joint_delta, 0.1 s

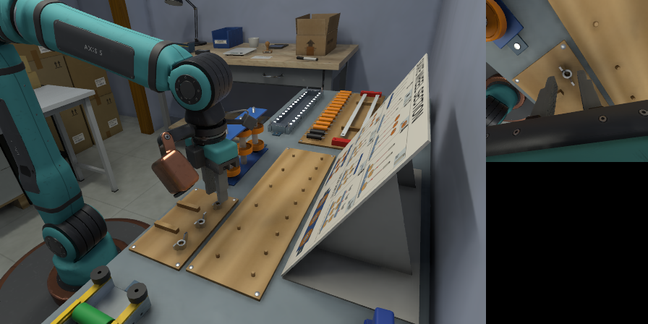R joints -3 -7 114 0 73 117, 575 26 40, 0 0 -100, 91 -41 0, 31. Camera 869 -404 397, -41 77 -49, 90 43 -6

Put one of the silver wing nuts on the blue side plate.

R500505519500476503500
